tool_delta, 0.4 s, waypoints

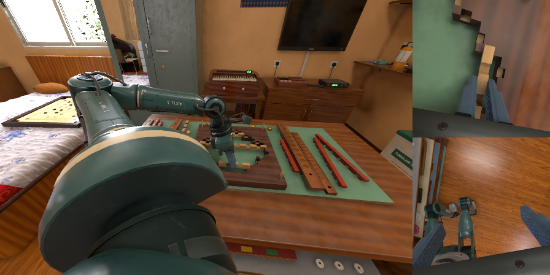R 427 89 -257, 0 100 0, 41 0 -91, 110. L 92 378 393, 34 93 -15, -10 -12 -99, 13. Base. Head 66 35. Camera 1230, 0 57 82, 100 0 0

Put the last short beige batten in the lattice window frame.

R500500500 L496500509512501505494 B500500500
